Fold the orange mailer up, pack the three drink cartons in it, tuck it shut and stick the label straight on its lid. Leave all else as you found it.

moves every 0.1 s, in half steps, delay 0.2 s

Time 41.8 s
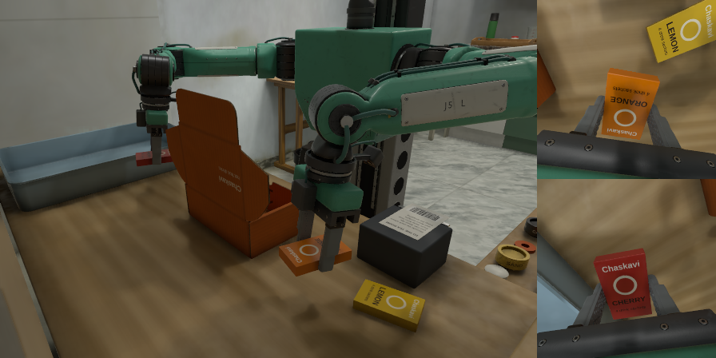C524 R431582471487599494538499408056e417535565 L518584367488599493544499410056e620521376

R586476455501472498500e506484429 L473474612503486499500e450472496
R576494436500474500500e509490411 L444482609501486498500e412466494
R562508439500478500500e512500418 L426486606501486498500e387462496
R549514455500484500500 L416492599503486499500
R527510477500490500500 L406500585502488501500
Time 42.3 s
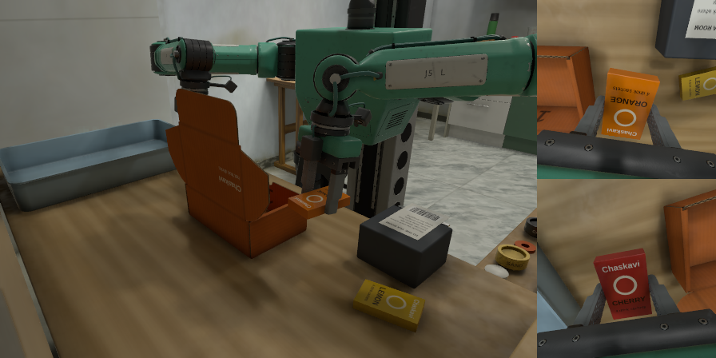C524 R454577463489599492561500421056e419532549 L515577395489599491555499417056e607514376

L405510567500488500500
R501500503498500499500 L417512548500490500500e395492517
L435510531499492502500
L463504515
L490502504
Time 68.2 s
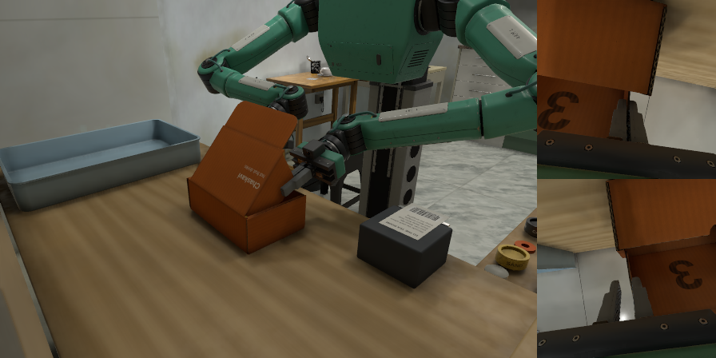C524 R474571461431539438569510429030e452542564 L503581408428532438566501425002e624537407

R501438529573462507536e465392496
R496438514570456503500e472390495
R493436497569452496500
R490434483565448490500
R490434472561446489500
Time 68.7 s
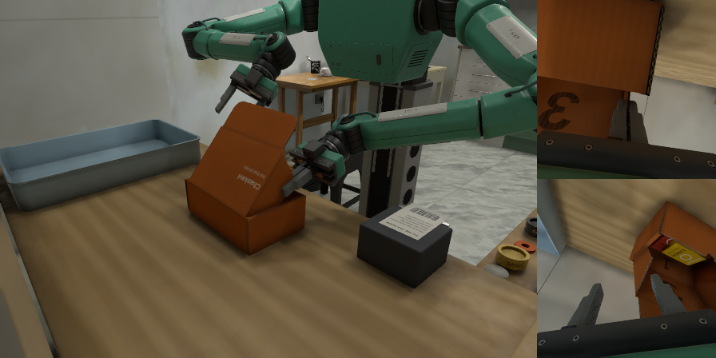C524 R474555466450572452586546479066e443514563 L503581408429532438566501425002e624537407

R491438468559446488500
R499444456554446485500
R511458433546450484500
R522476412537456483500
R530494398528464484500
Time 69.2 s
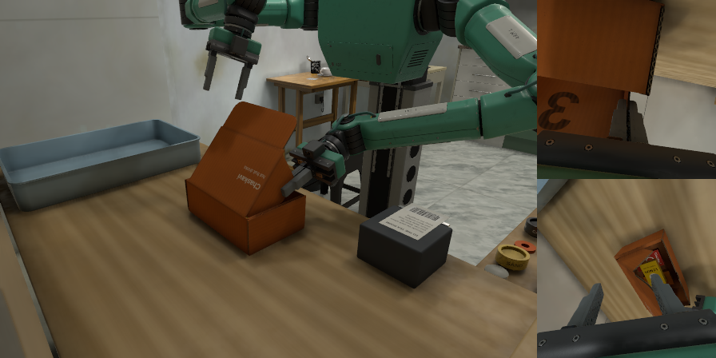C524 R472540454477595478585530544066e448496550 L503581408429532438566501425002e624537407

R531516398521472485500
R532540413514484488500
R529552441508494492506
R525546482e524520473
R521538513498500504500
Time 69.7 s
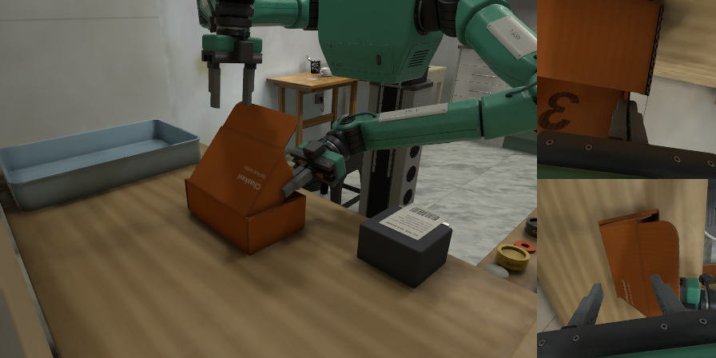C524 R481546429493600494575509565068e466498524 L503581408428532438566501425002e624537407

R517530522496502505500
R516530518496500505500
R515536515496500505500
R512542514496500505500
R507546509496500505500
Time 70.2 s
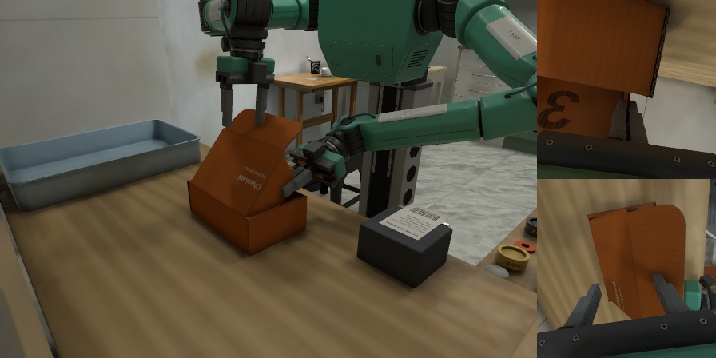C524 R486554432491599492575512565072e464502526 L503581408428531437566501425002e624538407

R500544504495500507500
R494540500495500507500
R487542495
R479546489495500507500
R472550484
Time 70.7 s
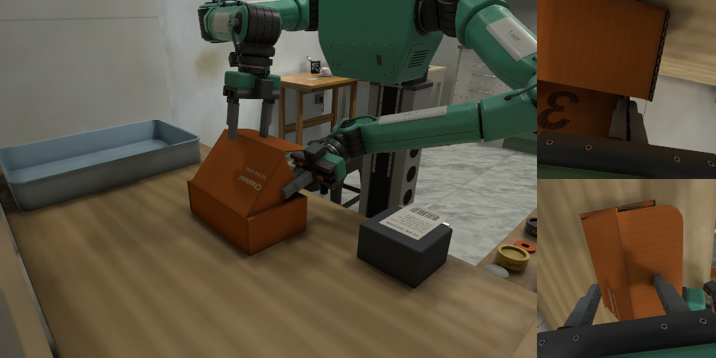C524 R487560433489599490575515565074e464506526 L503582408428529437566501425002e624538408

R468552483494502510500
R470550483491504511500
R475548487
hold
hold
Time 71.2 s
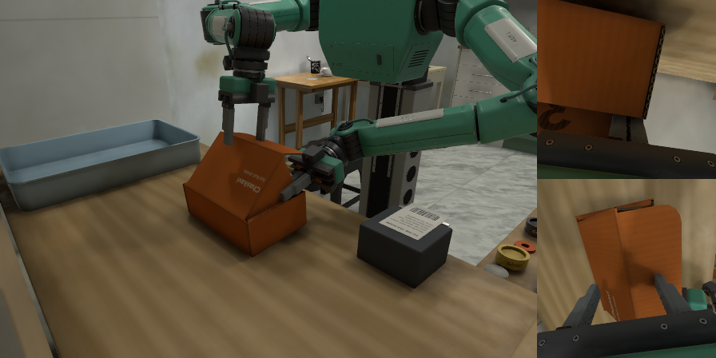C524 R485562431490599491574514566075e465507525 L503582406429528435567499426002e623539408

R496522505492504510500
R510496517495504507500e488494512
R511480515496504505500e491482507
R503472508497504503500
R498478504497502501500
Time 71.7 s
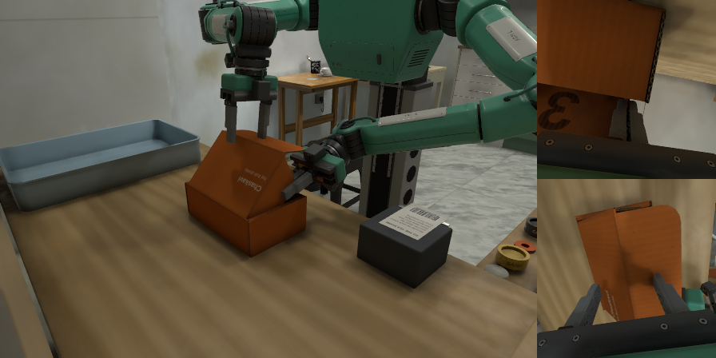C524 R487559433490599492574513565072e464505526 L503582407429531437566501425002e624538407

hold
hold
R498502504499500502500
L501498503500500500512
hold
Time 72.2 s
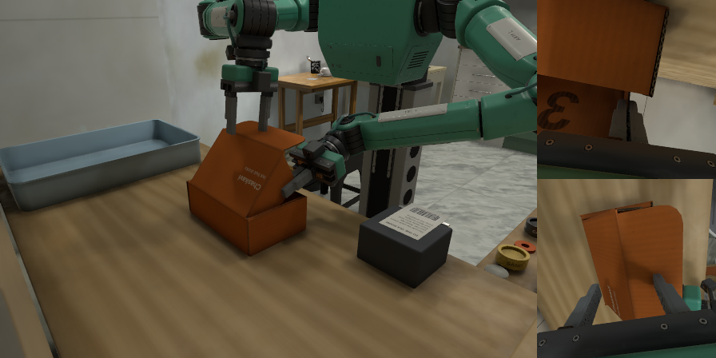C524 R486557433490599491575513565072e464503526 L503581407429533437566501425002e624537407

hold
hold
L500498504499500502500e496496500
L502500505495504507500
L502498505488506512497
L505500504487504516500
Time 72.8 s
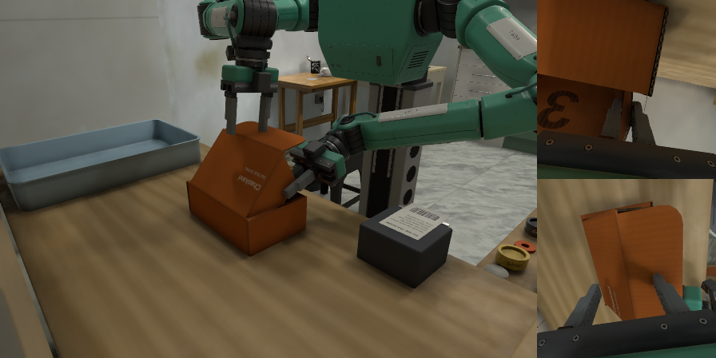C524 R486557433490599491575513565073e464503527 L503581408429531438566502425014e624537407

L504498506487500516500
R499498502 L502498505492500510500
hold
hold
L501498503500500500489
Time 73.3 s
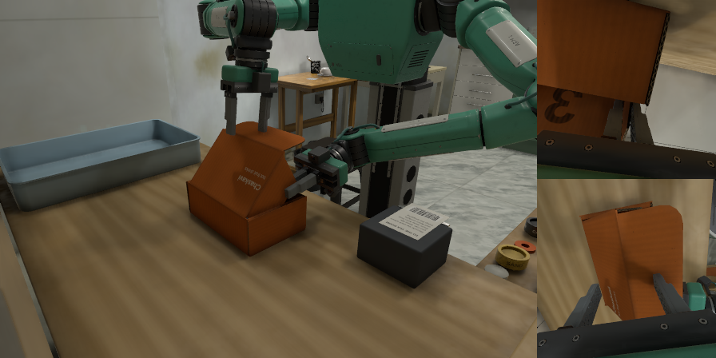C524 R486557433490599491575513565073e464503526 L504581408424518437564501423011e626541409

hold
hold
hold
hold
hold
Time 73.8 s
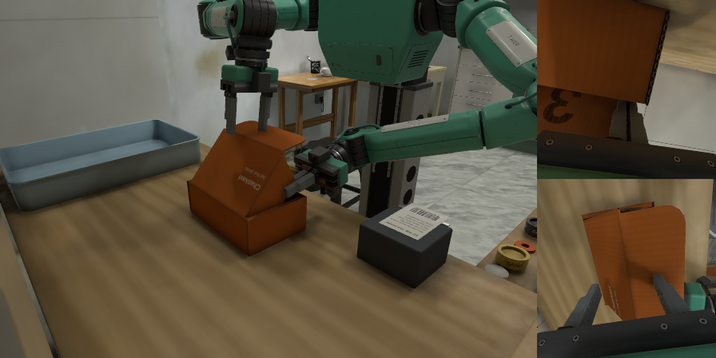C524 R486557433490599491575513565073e464503526 L504581408425518437565501424002e626541409

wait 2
R505506513499504502500
R510512522499508502500
R511522520497506503500
R507528509497502503500
R497532501498500504500
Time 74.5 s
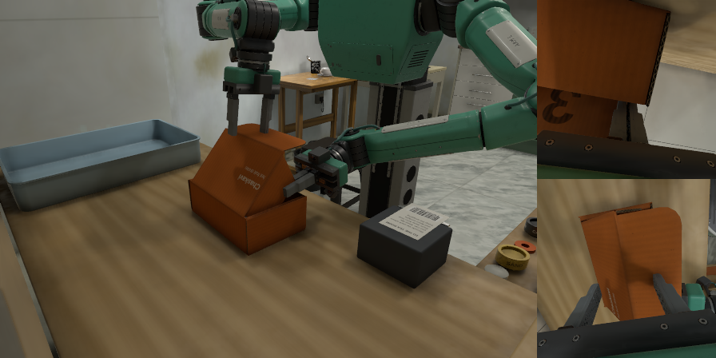C524 R487559435488599490577515562072e462504528 L504581409424517438564501423002e626541409

R491532496498500506500
R486530492496500505500
R484526491
R484520491498500504500
R484514491498500506500
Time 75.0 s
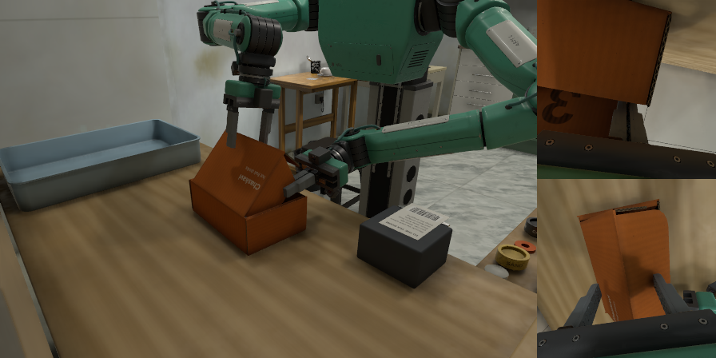C524 R485566433486598488577519561073e463508528 L504581408424517437564501423002e626541409

R491508496
R496504500
hold
hold
R504504506497500501477
R510508508497500503471 L500498504499502502510
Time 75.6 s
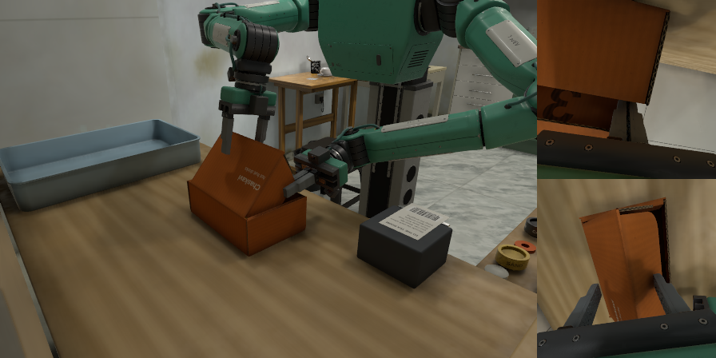C524 R483568432484598488577520561073e464508527 L504581408425518437564501424002e626541409

R506506507496500505500 L502498505500504500500
R501502503495502507500 L506498507500506500500
R501502503495500507500 L517494511
R503504503495500507500 L528492522e518492499
R504508506492500508500 L537490531e522492498
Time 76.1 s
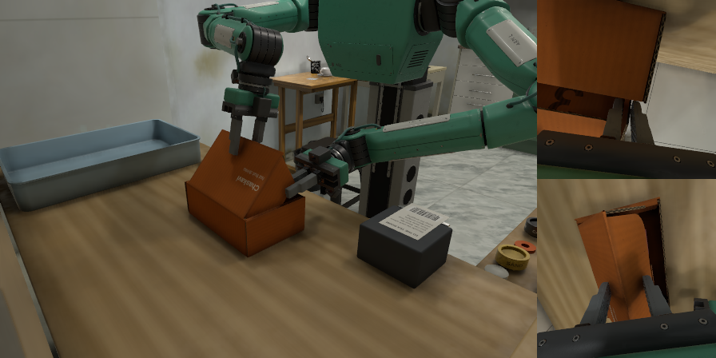C524 R484569433480597485576525560044e463509528 L505581409423517438563500422012e628540409

R508514508490500513500 L542488528e529492499
R509522510485502520500 L546484498e545480497
R511526511481500525500 L548480457e559462494
R511528511479500524500 L549478429e567452495
R511528511479500524500 L553474425498502499500e570446499
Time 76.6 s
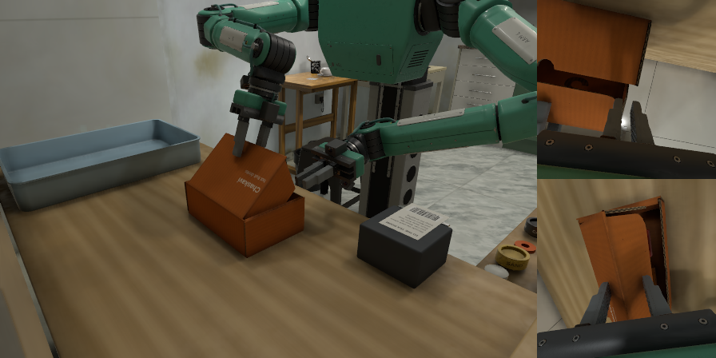C524 R486572434468592476572540557044e462510529 L516578411423518439562501422012e638535408

R509526510482500523500 L570462456495502496500
R508522508485500520500 L588452496490504492528
R506518507487500516500 L589462520479510478500
R506516507491500511504 L582482526465516464500
R507508509509500489500 L576498525456520454500
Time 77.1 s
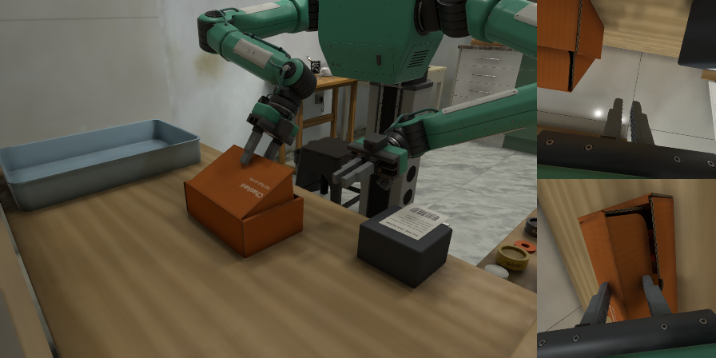C524 R488579436451578461561563548045e462513529 L535569401422518440560493420029e661519411

R509500510528500464507e497494503 L575508527452524448500
R510500513536500454500 L575510527449526444500
R515502515534500454512 L575508527449526444500
R521510517531500457500 L575508527449524446500
R523512518528500464507 L575508527449524446500
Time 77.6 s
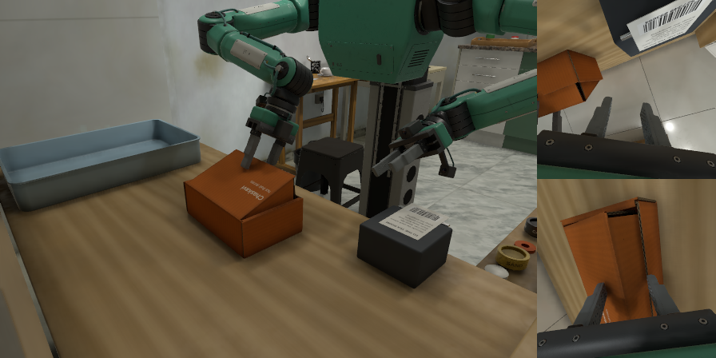C524 R491581438469592476572539557066e462514530 L556570407422532446527439426040e678506419

R523516518523500471500 L575510527449524446500
R517516516519500475500 L576512521450524449500
R512518514513500484500 L567524506454518464500
R507518509508500490500 L555534493461510484500
R504514506504500495500 L543540481471504501500
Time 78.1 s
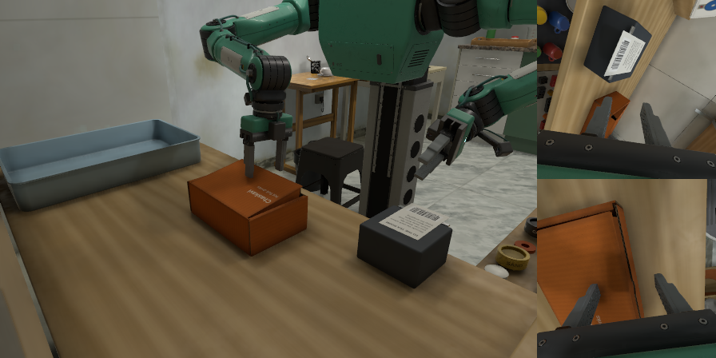C524 R495584441497600497578504562075e464519529 L576573413429543444476411461040e689495427

R501510503 L529538477480502511500
L514524488
R498496504500500500460 L505506498498500506500
R487464505498500499460e490478504 L501498503
R468430510498500499460e477458514
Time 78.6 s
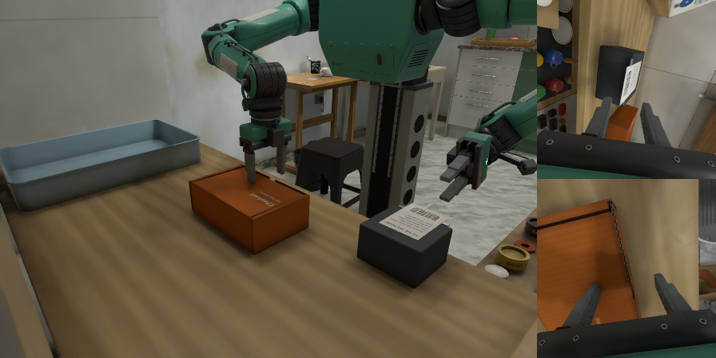C524 R496587442500600500579500562075e465521529 L584582409427531439476405480040e687498426

R432420517497500497460
R403430525494500493466
R387440527493500495500
R389444528493500495500
R408454523495500496500
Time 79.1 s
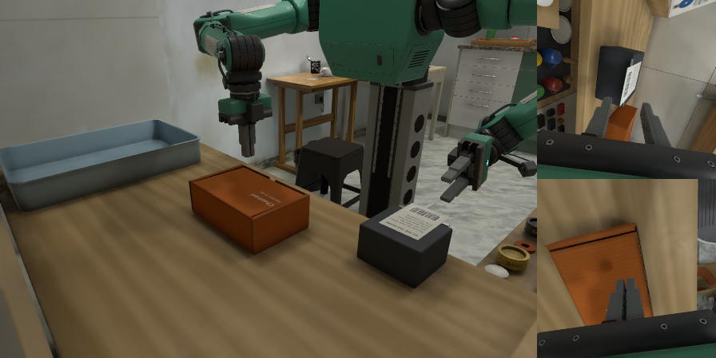C524 R480571445503600497579500562000e455512539 L585582409427531439477405480040e687499426

R432466517497500497500e484480524
R463480511498500499500
hold
hold
hold
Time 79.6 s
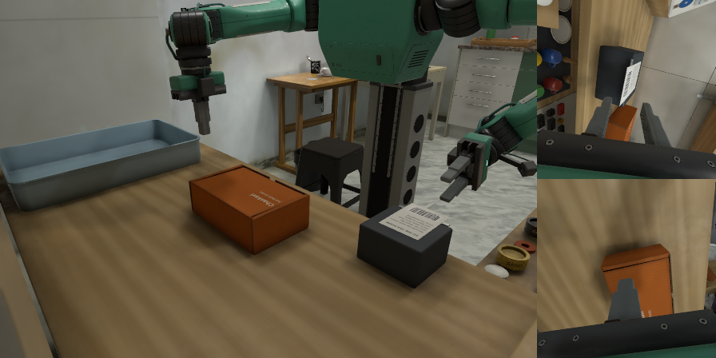C524 R461562449505600493578500562000e450508546 L585582409427531439477405480040e687498426

L487510490492500510490
L472520478483500519485
L462524471482500523500
R499498502 L458518470483500519495
L461512473488500512500e455540473
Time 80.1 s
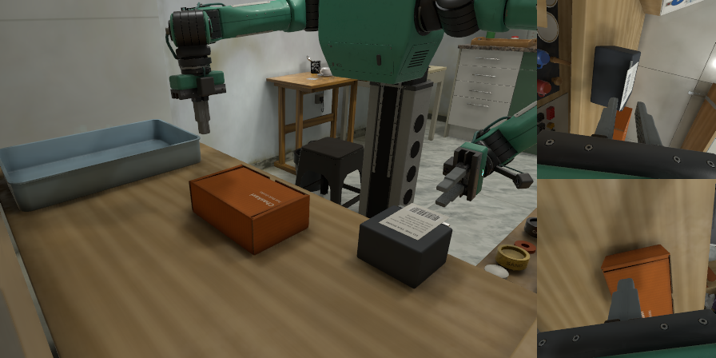C524 R461562449505600493579500562000e450508546 L580586405424517437487401489025e680507421

L467506475495498507500
L478500484
L490500494500500500480
L496498498
L498498499
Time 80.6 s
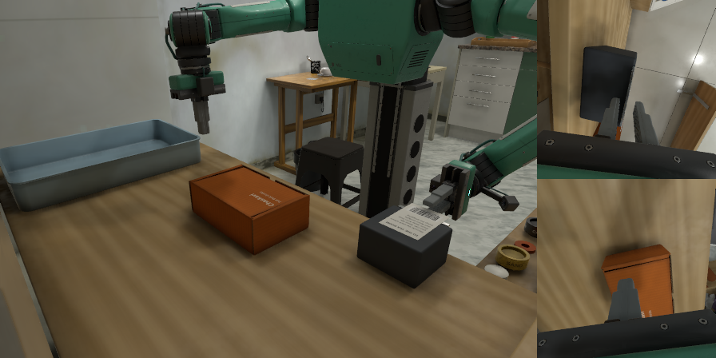C524 R461562449505600493579500562000e450508546 L572588399423509436494400494001e673514416

hold
hold
L499500502
L501496503
L506488507
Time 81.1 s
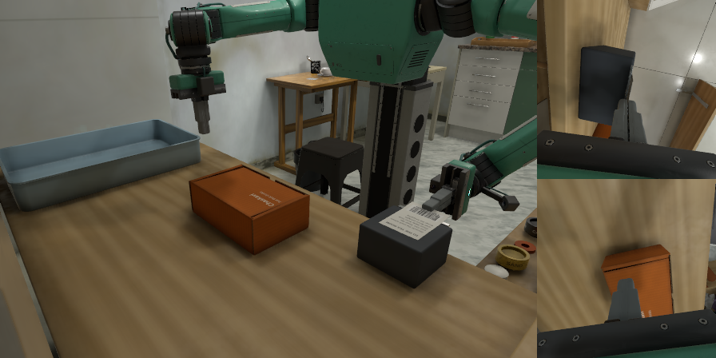C524 R461562449505600493579500562000e450508546 L572587399423508436494400495000e673514416

L510476513
L506458516501500498500
L489448515502500496500
L452454511
L413466505503500499500
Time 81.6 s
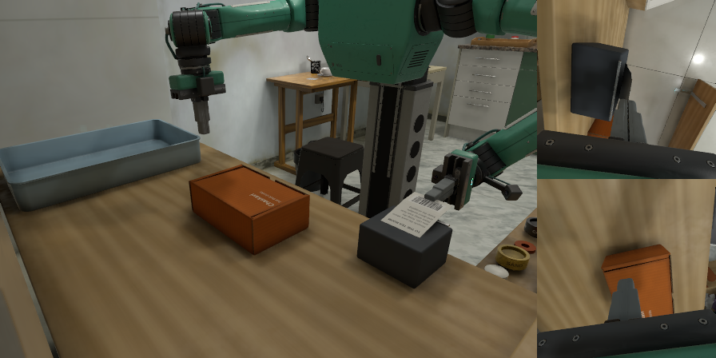C524 R461562449505600493579500562000e450508546 L572580401424510436492401494000e678509419

L392476500
L388480499501500498500
L387482501
L386480503501500498500e406536465
L386480503e401530468
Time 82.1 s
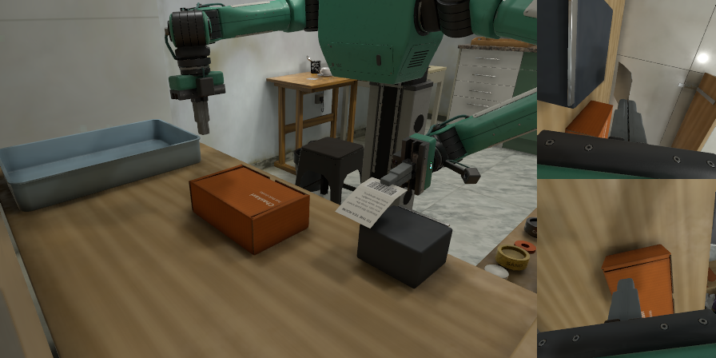C524 R461562449505600493579500562000e450508546 L545573400424512436491401492000e662518411

L387482505501500498500
L395486524
R501498503 L407490546
L419494570e396538496
L425498586e391538502
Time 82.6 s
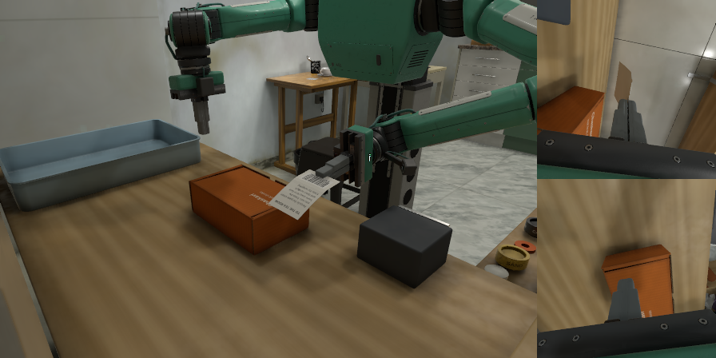C524 R461562449505600493579500562000e450508546 L516570405424514436490401491000e636527405

L427500593e391542511
L428500591e392546520
L430498590e394542525
L435500583e401538530
L445500570500500500500e419530529
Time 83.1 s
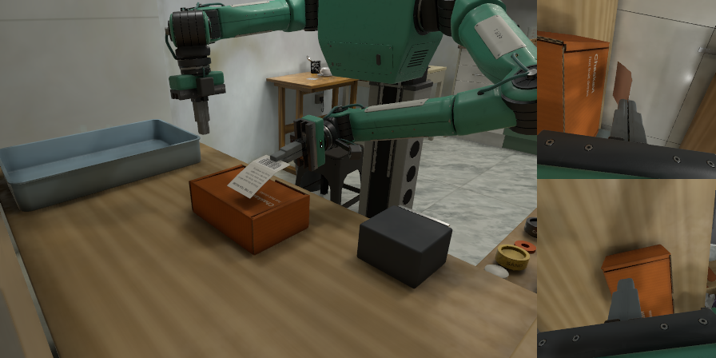C524 R461562449505600493579500562000e450508546 L496570428424514436490401491000e608538408

L458498554e437522526
L479498530
hold
L502498501
hold
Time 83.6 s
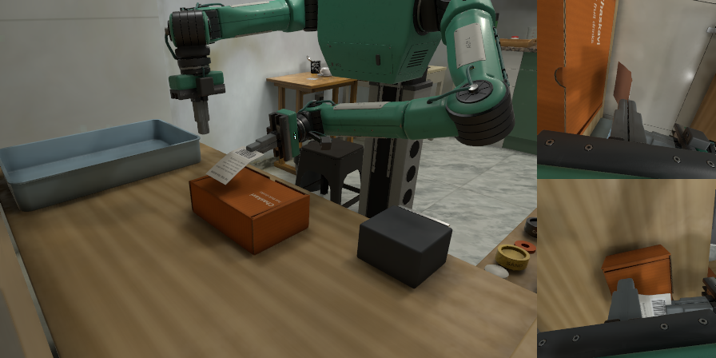C524 R461562449505600493579500562000e450508546 L486571439424514436490401491000e594543413

hold
hold
L502498501
hold
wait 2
L503514503
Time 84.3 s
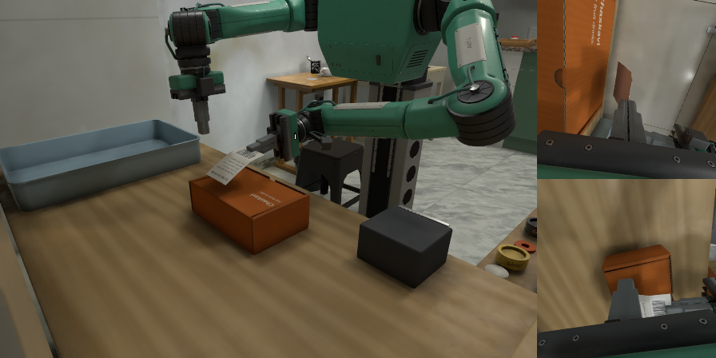C524 R461562449505600493579500562000e450508546 L486571439424514436490401491000e595543413

R503500497 L503528503
R518510473502498496500 L503528503
R534524445506496492500 L503522503
R546536421509496489500 L506522502
R548542416511496489500 L507522503501500498500
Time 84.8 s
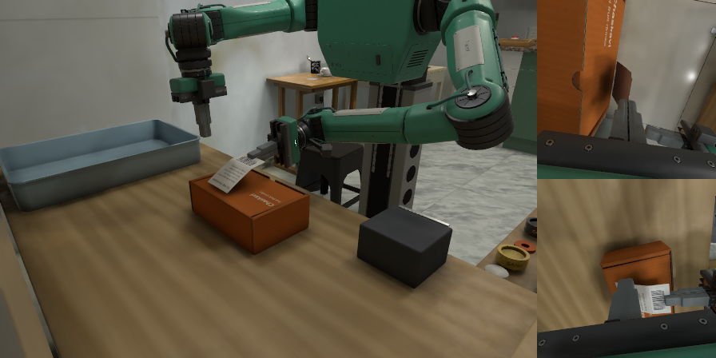C524 R464565443509600495578496563000e455510539 L487576439424514436490401491000e595546415

R540552434508496490500 L507520505505500493500
R528562460504496495500 L506518507509500489500e496494498
R511564483501498498500 L503514508512500486500
R503558497 L500510506510500487500
R498544504 L500506504506500492500
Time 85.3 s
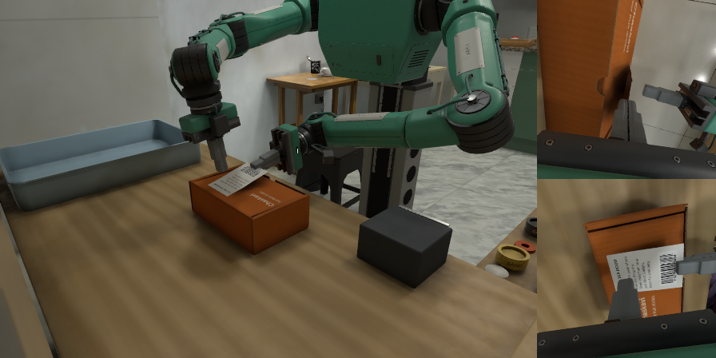C524 R473580428516599503575486565000e474517519 L488582440426523437483403485000e595547415

R498528504 L501500503
R500512504
L502498501500500500512
L503496503
R501506503 L504492506
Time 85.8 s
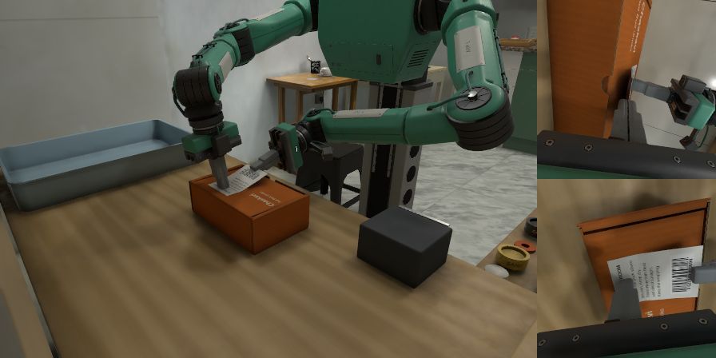C524 R473586428516599502575487565000e475520518 L488583440427527438479404482012e595546415

L511490511
L521490517
L528490522
L533488529501500498500
L544480529508500492500e515492491
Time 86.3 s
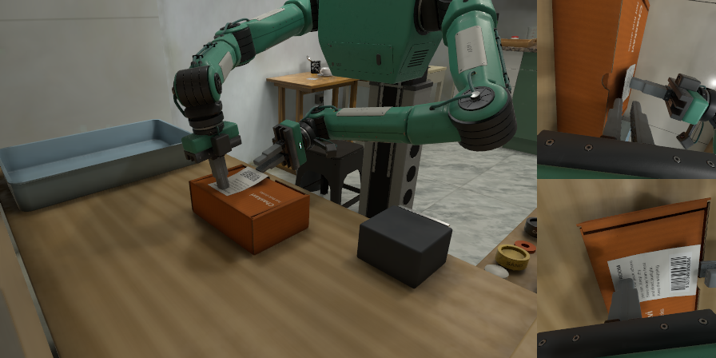C524 R473586428516599502575487565000e476520518 L492581443427527438479404482012e597547414

R501504503 L555470519513500484538e524474480
R501492503 L565460490517500479500
R506480507e491488505 L572456463517500479500
R532480526e465490527 L572458446515500480500
R552490547 L567462443513500484500
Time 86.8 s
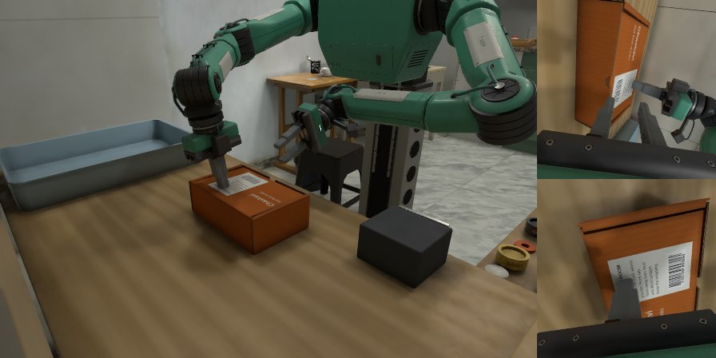C524 R473585428516599502575486565000e475519519 L507573443432545442466411471050e608539408

R540510540 L553466451510500487500
R515524517 L539474462506500490500
R503522503 L523486477505500493500
R501506503
R501492503
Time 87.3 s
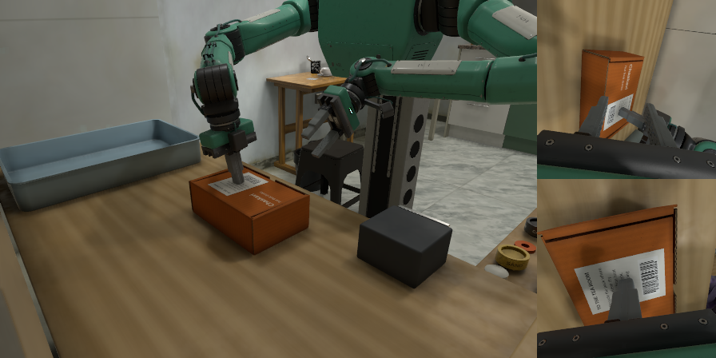C524 R480586434516599502575487565000e468521525 L520566431437557447457418463050e627526403

R506478507
R530478526
R553488546
R540512538 L500498504
R515528517
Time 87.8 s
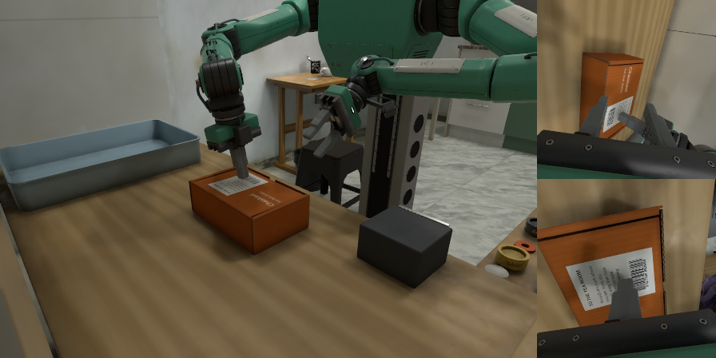C524 R486583439516599502575487565000e464521530 L520566431437557447456418463050e627526403

R501524503
R500508500
hold
hold
hold
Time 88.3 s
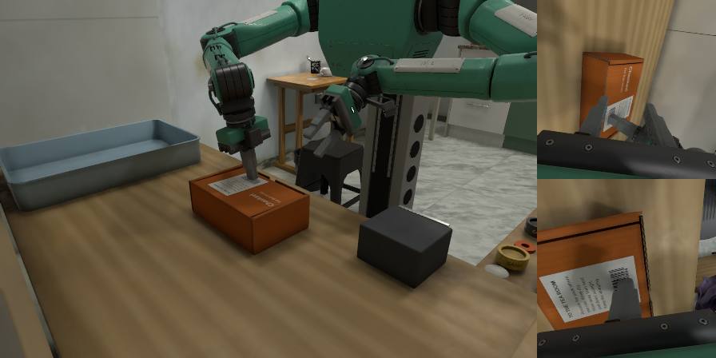C524 R488587441516599503575487565000e464523531 L520566431437557447456418463050e627526403

R492470508498500499540e490480504
R480434518498500499540
R455420540500500500540
R433428563500500500521
R419436575
R419446575e452470573
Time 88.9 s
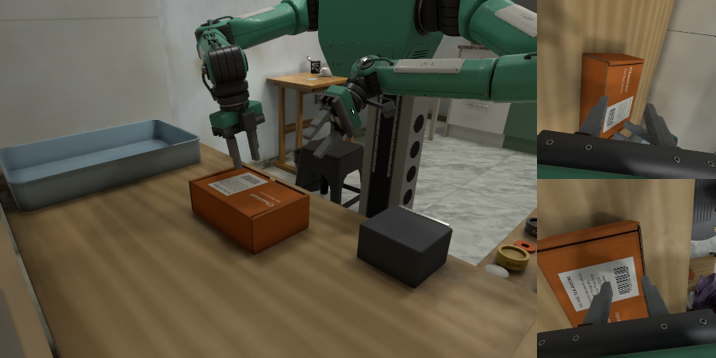C524 R481575446515599502575487565051e456516539 L520566431437557447456418463050e627526403

R431456562
R450468547
R474482526
R492492510
R501498503
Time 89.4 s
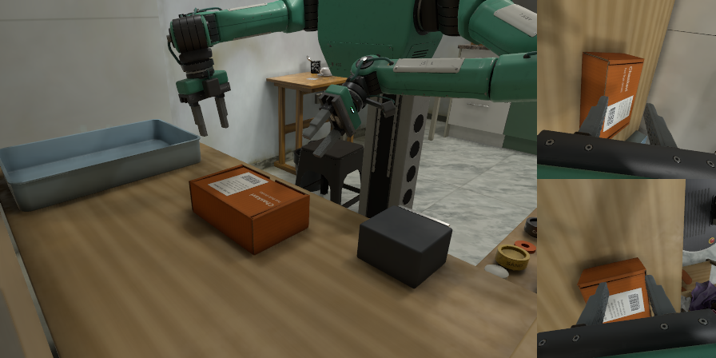C524 R464563462516599502575487565051e447510554 L520566431437557447456418463050e627526403

hold
hold
hold
hold
hold
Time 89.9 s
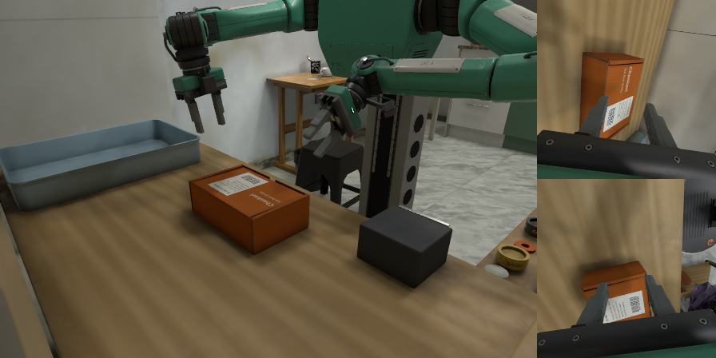C524 R463563462516599502575487565051e447510554 L520566431437557447456418463050e627526403

hold
hold
hold
hold
hold
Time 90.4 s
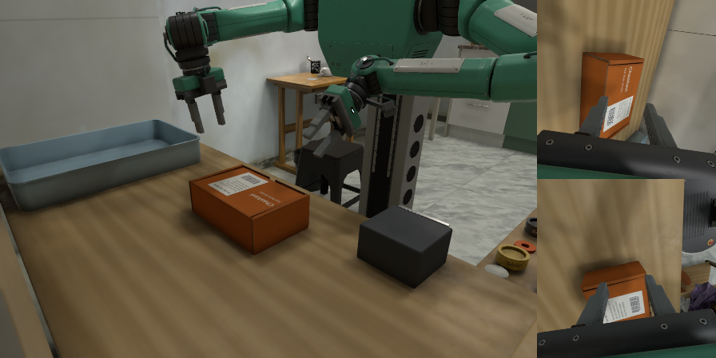C524 R463563462516599502575487565051e447510554 L520566431437557447456418463050e627526403

done
